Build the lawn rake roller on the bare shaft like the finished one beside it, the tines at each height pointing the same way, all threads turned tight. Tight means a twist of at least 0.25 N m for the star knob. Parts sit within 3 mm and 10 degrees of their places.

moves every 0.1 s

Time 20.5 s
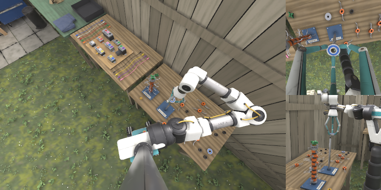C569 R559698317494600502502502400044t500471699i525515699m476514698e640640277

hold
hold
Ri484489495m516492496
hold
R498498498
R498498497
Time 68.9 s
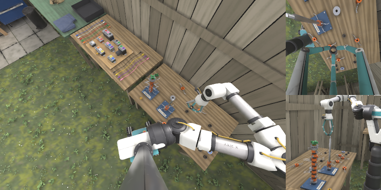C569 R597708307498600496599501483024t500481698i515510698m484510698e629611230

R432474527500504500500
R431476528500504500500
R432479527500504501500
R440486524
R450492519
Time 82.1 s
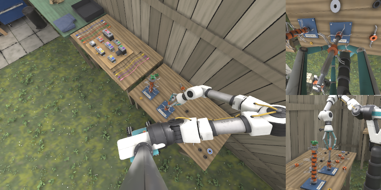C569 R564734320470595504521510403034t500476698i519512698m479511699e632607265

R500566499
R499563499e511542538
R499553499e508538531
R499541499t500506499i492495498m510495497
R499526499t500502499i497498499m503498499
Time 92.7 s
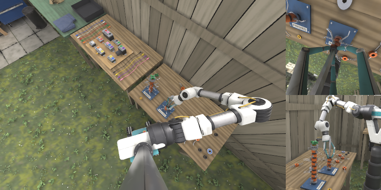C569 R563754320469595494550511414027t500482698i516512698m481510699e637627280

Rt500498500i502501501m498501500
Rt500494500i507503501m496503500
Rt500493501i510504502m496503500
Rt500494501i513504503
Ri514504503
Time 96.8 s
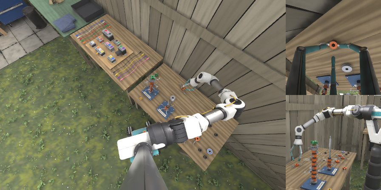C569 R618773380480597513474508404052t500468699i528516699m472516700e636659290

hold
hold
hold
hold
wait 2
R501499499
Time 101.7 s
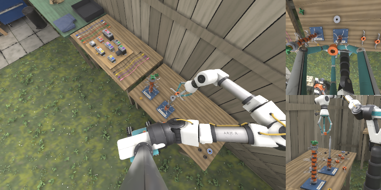C569 R570698327477597504519509402034t500476698i519512699m480512699e630605249

R473496470499496501500
R484499482
hold
hold
hold
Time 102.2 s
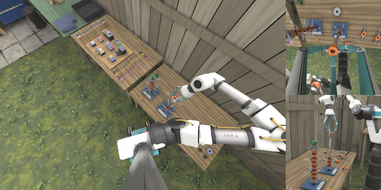C569 R564697319476597503523509403034t500476698i519512699m480512699e629604246

Ri488494496
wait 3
R498499500
hold
hold
R499499500m513493495
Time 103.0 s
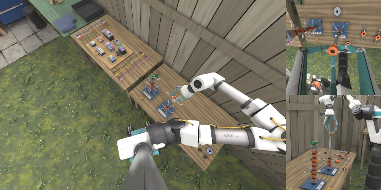C569 R563697320475597503523508403034t500476698i519512699m480511699e630604246

hold
hold
R499508499
R499516499500499500500
R499526499
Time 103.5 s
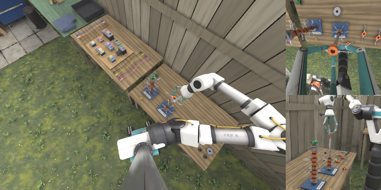C569 R564699320475597503523508403034t500476698i519512699m480512698e630604247

R499531500
R499534499
R499537499
R499545499501500501500
R499554499501500503500
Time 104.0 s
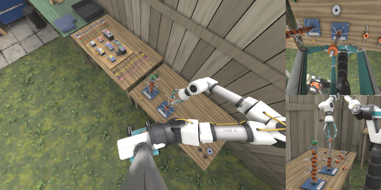C569 R564712320475597502523508403034t500476698i519512699m480512698e632607254

R500562499501500505500
R501567499501500506500
R500568499
R500566499
R499556500
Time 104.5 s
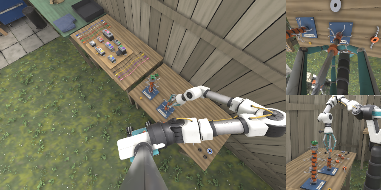C569 R564739320469595503523511403034t500476698i519512698m480512698e637618265

R499543499t500505499i492495498m510495497
R498527499500500500500t500502499i497498499m504498499
R498514499t500499500i501500500m500501500
Rt500499500i501501500m499501500
Rt500498500i502501500m499501500
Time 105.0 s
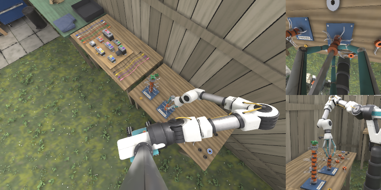C569 R564750319469595503523511403036t500475698i520512698m479513699e638625272

Rt500498500i502501500m498501500
Rt500495500i505503500m496502500
Rt500496501i506503501m495502500
R499499499t500496501
Ri503501501m498501501
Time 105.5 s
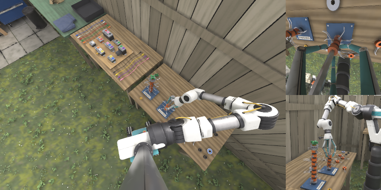C569 R564751319469595503523511403050t500468699i527516699m473515699e638625272

hold
hold
R504490498
R513481496t500502500i498499500m503498500
R530476492t500503500i497498500m504498499
R547478487t500507498i491495498m510495497e493470450
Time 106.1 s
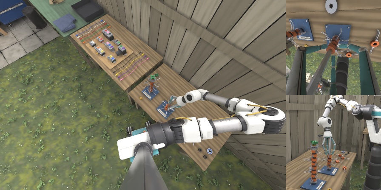C569 R569746318469595503523510403045t500470699i525515699m476514699e637620267

R559487482500498500500t500500501i500500501m501500500
R565496478500496499500t500504499i496498499m504497499
R566503475500493497500t500498501i503502501m496502501
R566508474500491496500m497501501
R565511473500489495500t500498501
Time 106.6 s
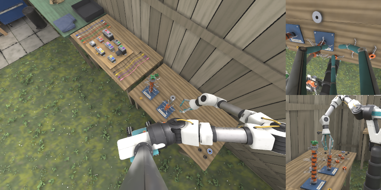C569 R595745310471596501530510405043t500472699i524514699m476514699e634613249

R565513472500488494500
R564514472501488494500
R564515472501488493500
R563517472501487493500e502512483
R563518472501487493500e503515485
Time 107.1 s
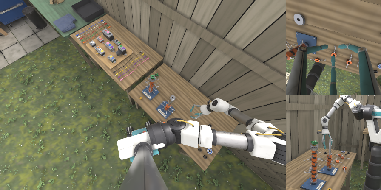C569 R622752299479598498546508412044t500472700i524514699m475514700e633614240

R563519472501486493500e503516486
R563519472501487493500e504518488
R562520472501487493500e504519488
R562521472501487493500
R561522471501488494500
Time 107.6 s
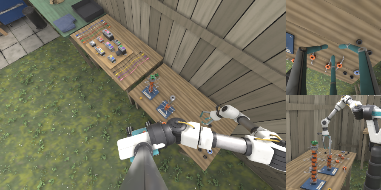C569 R647760288488599497562505422044t500472700i524514699m475514700e634620234

R561524472502488494500
R560526472502489494500
R557528474502490495500
R548528478501493496500
R536526484
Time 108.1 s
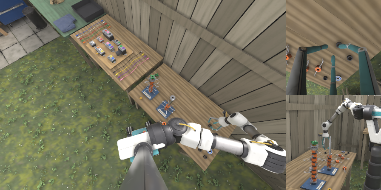C569 R670771278494600498572503430044t500472700i524514699m475514700e636631230

R521518490500498498500
hold
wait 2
R499499500
hold
R499501500
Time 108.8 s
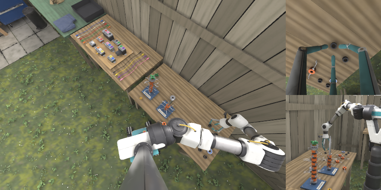C569 R674775276495600498573502431044t500472700i524514699m475514700e637636231

R499509500
R499520501
R499527501
R499529501e506530510
R499521501
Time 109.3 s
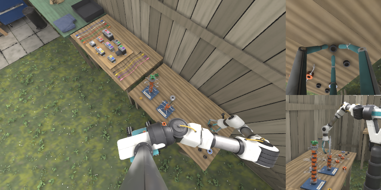C569 R674784276495600498573502431044t500472700i524514699m475514700e638641233

hold
hold
R498500500t500503500i498499500m503499500
R498500500t500509500i494496500m508496500
Rt500502500i499499500m502499500
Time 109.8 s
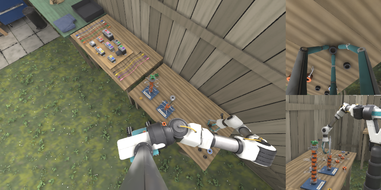C569 R674786276495600498573502431034t500477700i521513699m480512700e639644233

R498500500t500505499i493495499m507496498
Rt500510497i487492497m512493496
Rt500513496i485491496m515491495
Rt500510497i488493496
hold
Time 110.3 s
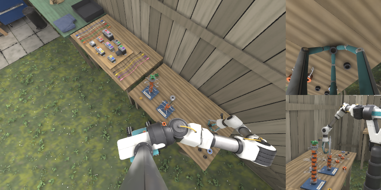C569 R674786276495600498573502431025t500481698i517510698m485509698e639644233

hold
hold
R496487501
R493473502
R485456505
R476444509
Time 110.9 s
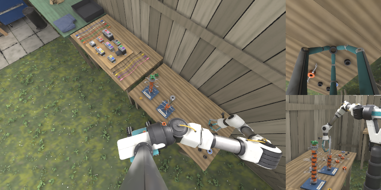C569 R672778277495600498573502431025t500481698i517510698m484509698e637639232

R467439513
R460438516e486454492
R455440517e485457494
R452443518e484459495
R450445519e484461497
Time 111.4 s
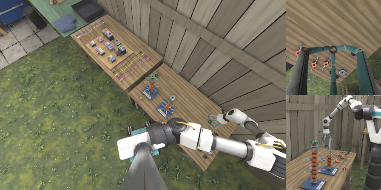C569 R656755283496600498573502431025t500481698i517510698m484509698e631619228

R448447520e484463499
R447449521e484465501
R446450521e483467502
R444452521e483470503
R443453522e483472504
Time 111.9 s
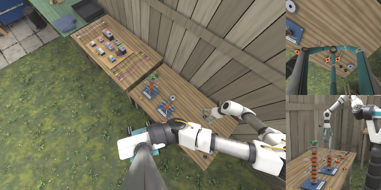C569 R636735292496600498573502431025t500481698i517510698m484509698e624603228

R442455522i489492496m512494496e484474505
R442456522e485476507
R441457522e487480507
R439459523e496494501
R439460523e507511496
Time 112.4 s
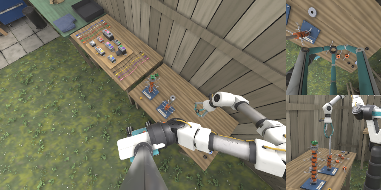C569 R613718301496600498573501431025t500481698i517510698m485509698e617592230

R438462523e519527496
R439464523e528537504
R438465524e533541518
R437467525e530532534
R435470525
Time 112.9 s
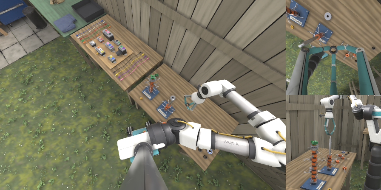C569 R588704310496600498573502431025t500481698i517510698m485509698e626603233

R434474525
R433480525
R440488522
R450495518
R467498511
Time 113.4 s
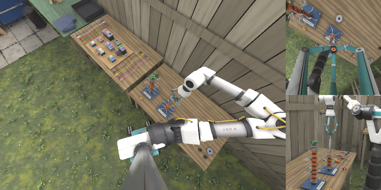C569 R566699319496600497573501431025t500481698i517510698m485509698e631605259

hold
hold
R497499500
hold
hold
R499507499
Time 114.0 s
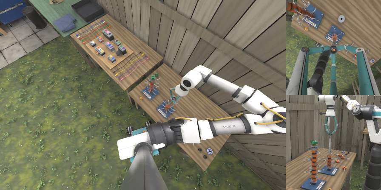C569 R563699320495600498573502431025t500481698i517510698m485509698e631606264

R498515498
R498524498
R498529498
R499532499
R499535499
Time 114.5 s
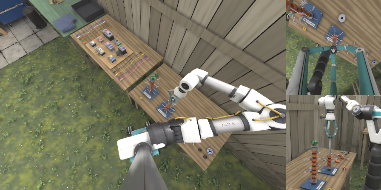C569 R563708320495600498573502431025t500481698i517510698m485509698e633609268

R500542500498500504500
R501549501495500510500
R503553501493500515500
R504555501492500517500t500508498i487492496m511492496
R503556501493500515500
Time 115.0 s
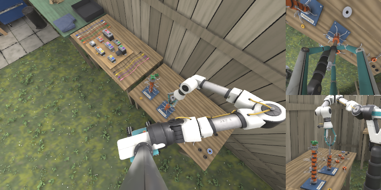C569 R563727320482598491572507431025t500481698i517510698m485510698e636618272

R502556501495500511500
R500549500497500507500
R499539499t500506499i491494498m510494497
R499525499t500502500i497498500m504498499
R498514499t500499500i500501500m500501500
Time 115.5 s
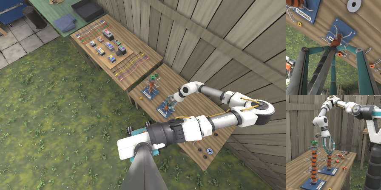C569 R563744320472595486571511431026t500480699i517510698m484509699e638628277

Ri501501500m499501500
Rt500498500i501501500m499501500
Rt500498500i503501501m498501500
Rt500495500i506503501m495503500
Rt500495500i508504502m495503500
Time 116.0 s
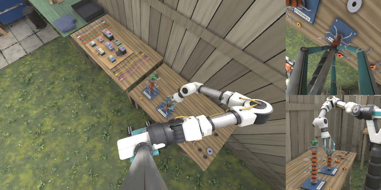C569 R563746320472595486571511431031t500477699i517511697m480512699e638629278

Rt500495500i510505502m496502500
Rt500497501i511506503
Ri512506503m499501500
Ri513506504
Ri513507504
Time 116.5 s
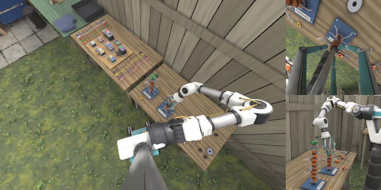C569 R563746320472595486571511431040t500472700i520512697m476514699e638629278

Ri514507504
Ri513506504
Ri496498499
Ri492496498
R499498499i492496498
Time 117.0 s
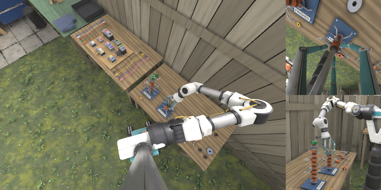C569 R563746320472595486571511431047t500472700i528516700m476514699e638629278

hold
hold
R499498498
hold
hold
hold
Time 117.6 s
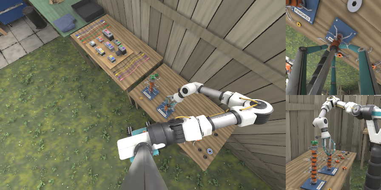C569 R563746319472595486571511431044t500472700i525514699m476514699e638629278

R506493501
R516488502t500497500i502501500m497501501
R533488500t500496500i503502500m496502501
R547493494m496502500
R555503485
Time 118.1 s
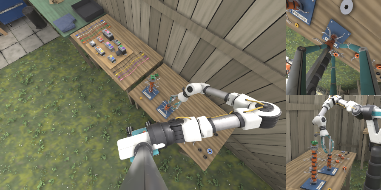C569 R574743319472595486571511431051t500468700i528516700m472516700e637622273

R555511474501500499500
R549520463501500498500
R541524455501500497500
R533528449501501497500
R526531445501501496500
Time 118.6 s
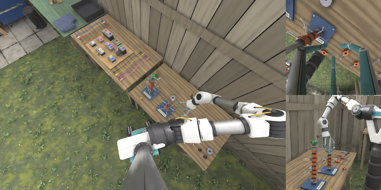C569 R592752304474596487571510430052t500468700i528516700m472516699e635614263

R520533444502500496500
R515535443
R510536444501500497500
R506538446501500497500
R502535456
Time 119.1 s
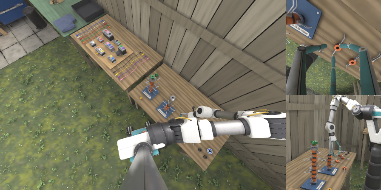C569 R598767283478597489571509430052t500468700i528516700m472516699e635614261

R500531468
R499521481
hold
hold
hold
